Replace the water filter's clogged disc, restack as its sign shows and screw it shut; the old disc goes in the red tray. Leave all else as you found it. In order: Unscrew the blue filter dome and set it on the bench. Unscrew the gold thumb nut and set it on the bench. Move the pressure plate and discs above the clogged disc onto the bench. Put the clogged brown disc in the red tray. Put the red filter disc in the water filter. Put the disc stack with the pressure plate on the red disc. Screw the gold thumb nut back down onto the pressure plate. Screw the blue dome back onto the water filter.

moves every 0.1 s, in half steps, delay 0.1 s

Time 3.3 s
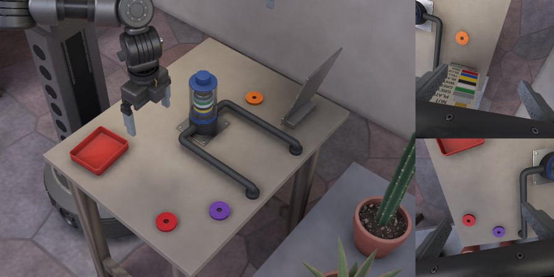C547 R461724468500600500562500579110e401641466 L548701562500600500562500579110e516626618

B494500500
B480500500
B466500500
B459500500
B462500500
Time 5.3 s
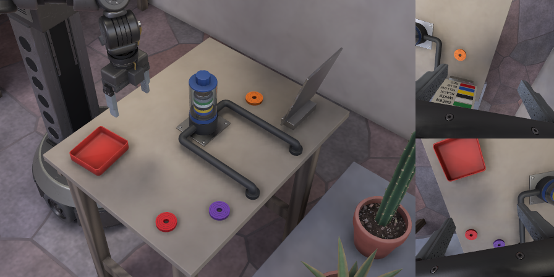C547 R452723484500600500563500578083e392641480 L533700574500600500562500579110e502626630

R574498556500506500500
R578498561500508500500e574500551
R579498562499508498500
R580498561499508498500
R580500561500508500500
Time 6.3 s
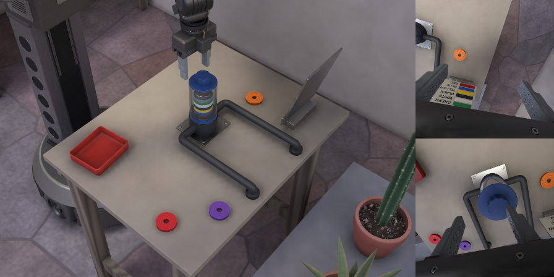C547 R491723513500600500572501569066e429647513 L533700574500600500562500579110e502626630

R515500511
R504500502 L499500498
R499500498499500498500
hold
hold
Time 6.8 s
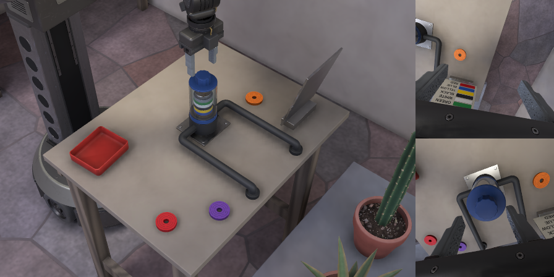C547 R493723514500600500573500569066e430648515 L533700574500600500562500579110e502626630

R503508501500514500491e502502503
R503518501500530500500
R501534502501534502500
R502544499501528502500e513548487
R502540499500516500500e509544484
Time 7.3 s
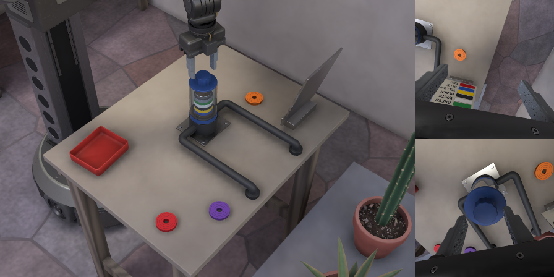C547 R493729515500600500586500552057e432653514 L533700574500600500562500579110e502626630

R499528498e503526486
R498512501e500510493
R498504501
hold
hold
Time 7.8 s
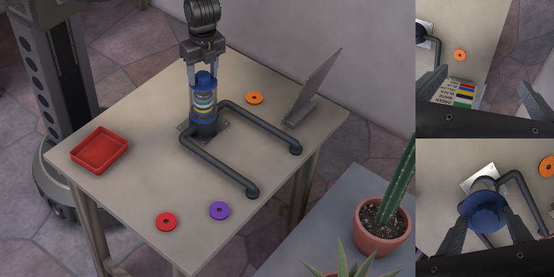C547 R493733515500600500587500550057e432657512 L533700574500600500562500579110e502626630

R500500500500502500460
R500500500500502500460
R500498500500500500460
R498498501500500500461
R498498501500494500500
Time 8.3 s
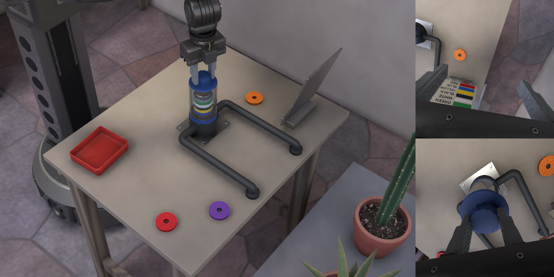C547 R494733515500600500587500549039e432657512 L533701574500600500562500579110e502626630

R498498501500468500500e499486506
R498498501500436500500
R498498501500406500500e494472509
R497498499500388500500
R497498499500382500500
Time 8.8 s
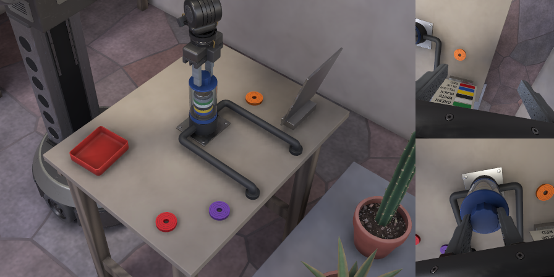C547 R494733515500600500542500591039e431652514 L533701574500600500562500579110e502626629

R497498499500384500500
R497498499500384500500
R497498499500386500500
R497498499500382500500e498490504
R497498499500384500500e500498500
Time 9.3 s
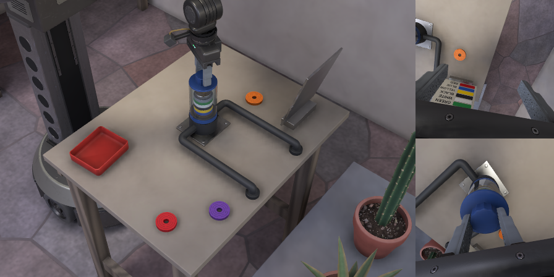C547 R494733515500600500441500580039e430647516 L533701574500600500562500579110e502626630

R499498498500384500500e499502498
R499498498500386500500e499502498
R499498498500384500500e499502498
R499498498500384500500e496498498
R499498498500384500500e497498499
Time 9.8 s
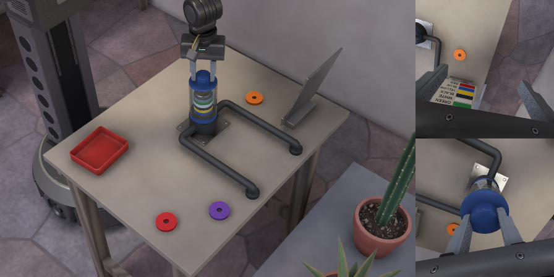C547 R493733515500600500401500487039e430648516 L533701574500600500562500579110e502626630

R499498498500384500500e499500498
R499498498500382500500e499500498
R499498498500382500500e497496499
R501498497500382500500e498496501
R501498497500384500500e500500500
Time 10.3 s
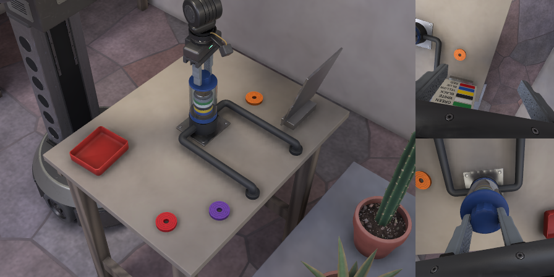C547 R493733515500600500465500406039e430647516 L533700574500600500562500579110e502626630

R501498497500384500500e499500498
R499498498500382500500e500498500
R500498500500384500500e498498501
R500498500500386500500e502500503
R500498500500386500500e501500502
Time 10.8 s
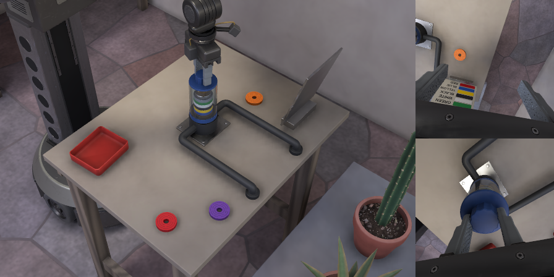C547 R493733515500600500565500424039e430647516 L533701574500600500562500579110e502626629

R500498500500384500500e501498502
R500498500500382500500
R500498500500384500500e498484511
R500498500500384500500
R500498500500386500500
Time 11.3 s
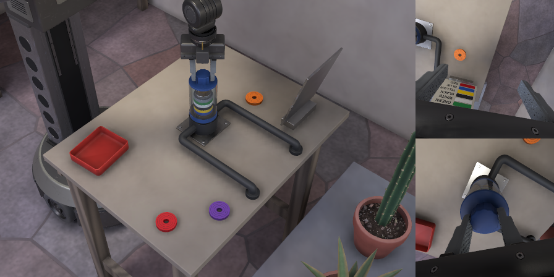C547 R493733515500600500598500520039e430644518 L533701574500600500562500579110e502626630

R498498501498400501500
R498498501498422501500
R498498501498454501500
hold
hold
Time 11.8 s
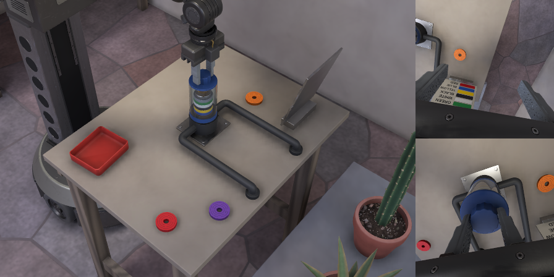C547 R494732515500600500571500571039e429640522 L533701574500600500562500579110e502626629

R497498499500500500500
hold
hold
R498498501498500501513
hold
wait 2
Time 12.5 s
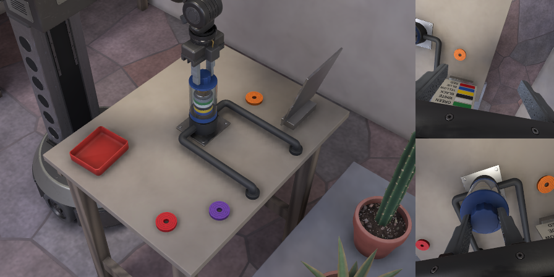C547 R493732515500600500570500571052e429640522 L533700574500600500562500579110e502626629

R500500500500506500500
R499500498500532500500
R499500498500564500500
R500500500500590500500
R500500500500608500500e504526478
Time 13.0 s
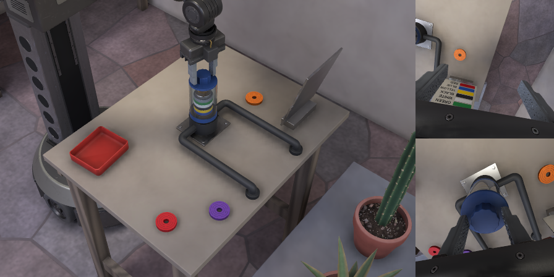C547 R493732515500600500589500545052e429642520 L533700574500600500562500579110e502626629

R500500500499614498500e507536471
R500500500500618500500
R499500498500616500500
R499500498500616500500
R498500501500616500500
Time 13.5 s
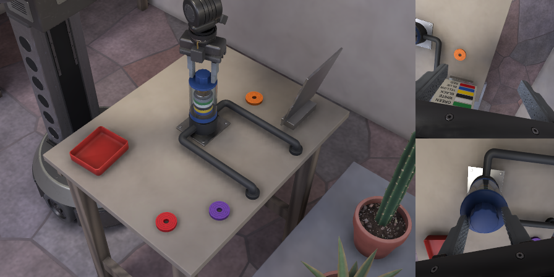C547 R493732514500600500583500445052e431650515 L533701574500600500562500579110e502626630

R499500503500616500500e504516495
R500500500500616500500e502506499
R500500500500614500500e501500502
R500500500500614500500e501500502
R500498500500616500500e498498501
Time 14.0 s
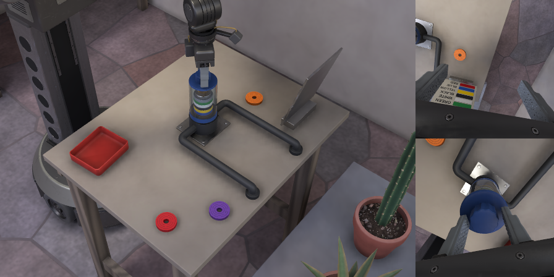C547 R493732515500600500492500400052e431652514 L533701574500600500562500579110e502626630

R500500500500618500500e498496501
R500500500500616500500e500498500
R498500501500616500500e502502499
R498500501500616500500e500502500
R500500500500616500500e500500500
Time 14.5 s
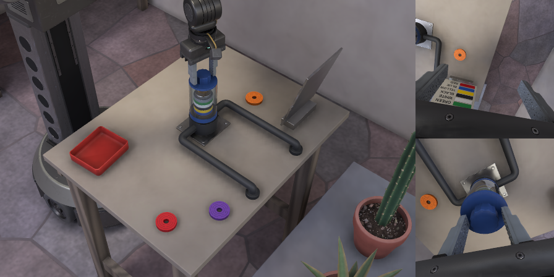C547 R493732515500600500408500460052e431652514 L533701574500600500562500579110e502626629

R500498500500616500500e500500500
R500500500500616500500e500500500
R500500500500616500500e500502500
R500498500500616500500e500500500
R500500500500618500500e500500500
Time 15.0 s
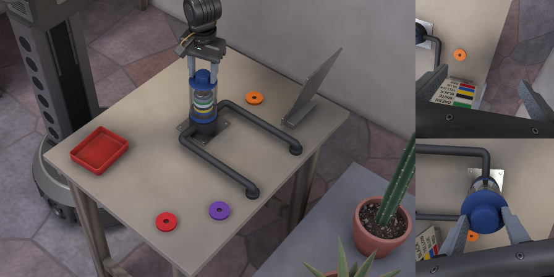C547 R493732515500600500421500561052e431652514 L533701574500600500562500579110e502626630

R499500498500616500500e500500500
R498500501500614500500e498496501
R498500501500618500500e498496501
R500500500500616500500
R500500500500616500500e501508497
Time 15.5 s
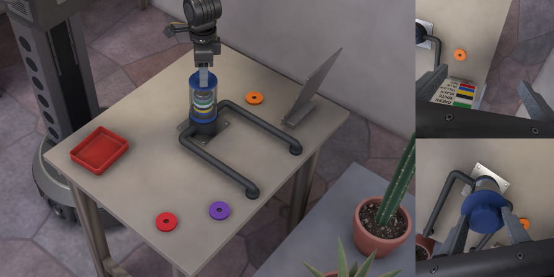C547 R493732515500600500516500599052e432652514 L533700574500600500562500579110e502626630

R500500500500612500500
R500498500500600500500
R500500500500580500500
R499500498500546500500
R498500501500516500500
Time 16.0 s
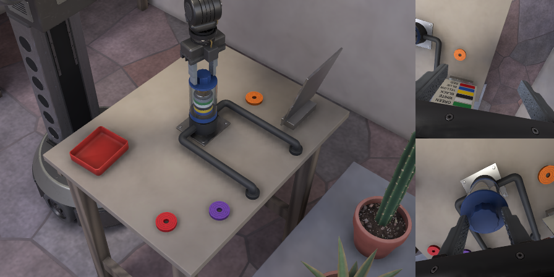C547 R494732515500600500586500551052e433656513 L533700574500600500562500579110e502626630

hold
hold
R499500498500500500460
R499500498500500500460
R500500500500500500460
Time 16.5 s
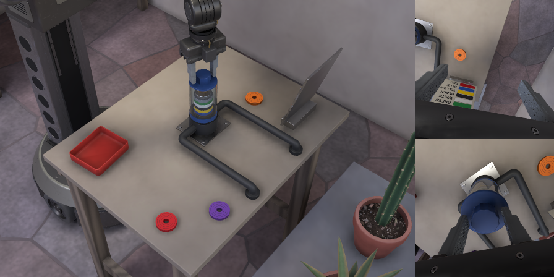C547 R493732515500600500587500549041e432656513 L533700574500600500562500579110e502626630

R497500499500500500490
R498500501500494500490
R500500500500468500490
R500498500500436500500e493480505
R498498501500408500500
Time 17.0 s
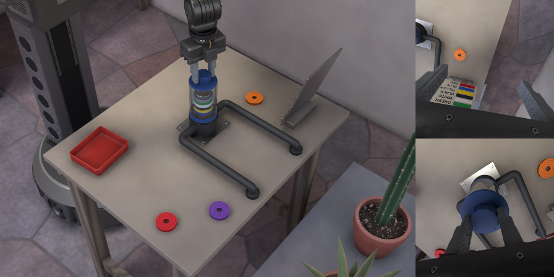C547 R494732515500600500578500562039e432654514 L533700574500600500562500579110e502626630

R497498499500392500500
R497498499500386500500
R497498499500384500500
R499498498500384500500
R499498498500384500500
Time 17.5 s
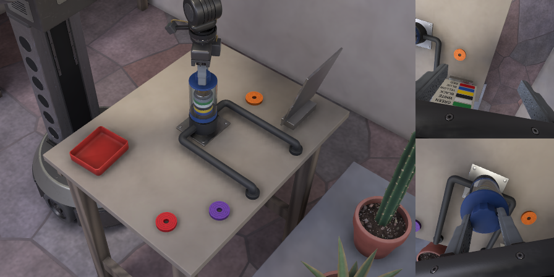C547 R494732515500600500490500600039e430648515 L533701574500600500562500579110e502626630

R499498498500382500500e497488507
R499498498500384500500e499496503
R499498498500384500500e500500500
R499498498498384501500e501502502
R499498498498384501500e497500499
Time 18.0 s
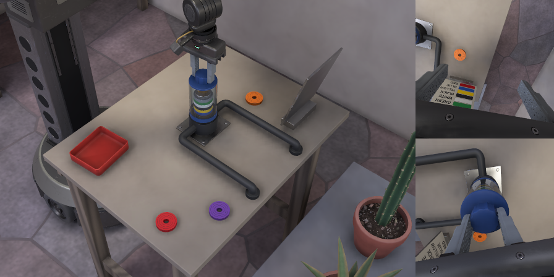C547 R493732515500600500408500539039e430647516 L533700574500600500562500579110e502626629

R499498498500384500500e500500500
R499498498500384500500e499498503
R499498498500384500500e499496503
R499498498499384498500e500496500
R499498498499382498500e501500497
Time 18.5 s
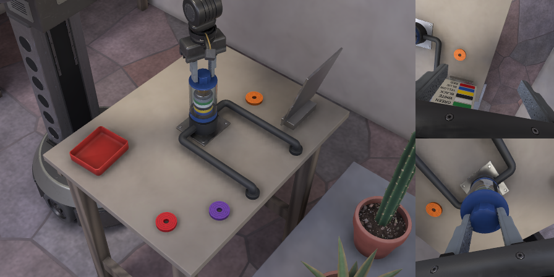C547 R493732515500600500429500430039e430646516 L533700574500600500562500579110e502626630

R499498498499384498500e499498498
R499498498499384498500e500498500
R499498498499382498500e499498498
R499498498500384500500e498498501
R500498500500384500500e498496501
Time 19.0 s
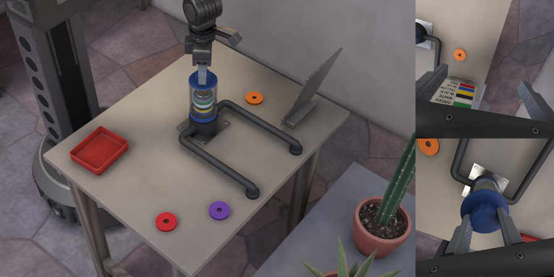C547 R493732515500600500517500401039e430646517 L533701574500600500562500579110e502626629

R500498500500384500500e500500500
R500498500500384500500e499500498
R500498500500382500500e499502498
R500498500500384500500
R500498500500384500500
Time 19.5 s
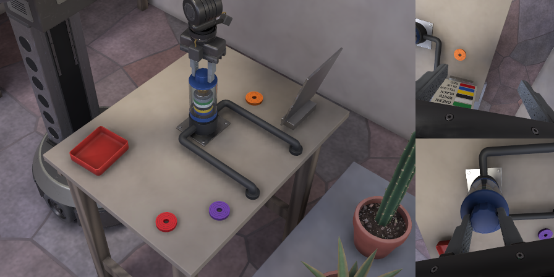C547 R493731515500600500595500468039e430646517 L533701574500600500562500579110e502626630

R500498500500384500500
R500496500500386500500
R500494500500400500500
R500494500499422498500
R497496499500454500500
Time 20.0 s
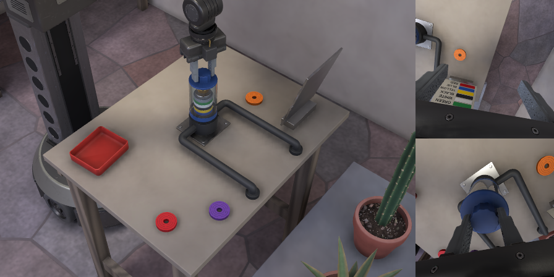C547 R494731515500600500579500561039e429640521 L533701574500600500562500579110e502626630

hold
R500498500500498500500
hold
R500496500
R498480501500506500500
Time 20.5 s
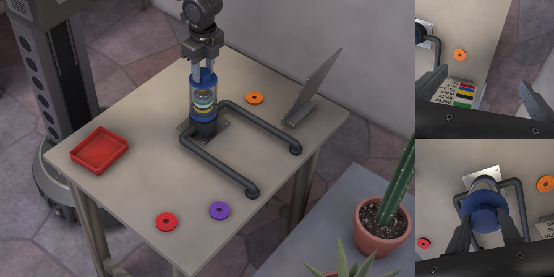C547 R493730515500600500570500571039e428639523 L533701574500600500562500579110e502626630

R498460501500510500500
R498434501500510500500
R498414501500510500500
R500400500500510500500
R499398503500514500500
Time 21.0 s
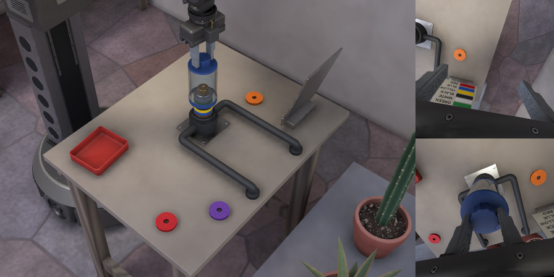C547 R493713515500600500576500565039e425631527 L533701574500600500562500579110e502626630

R496412515499524498500
R491432530500538500500
R483464553500564500500
R478490571500590500500
R476514575500606500500
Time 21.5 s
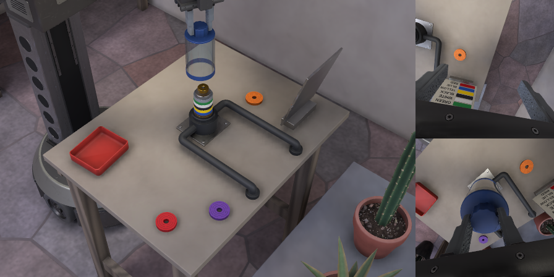C547 R490698525500600500598500521039e421623532 L533701574500600500562500579110e502626629

R480528570501610502500
R481538561503612501500
R483542557502612499500
R483546550500610500500
R484550547501610502500e520538479
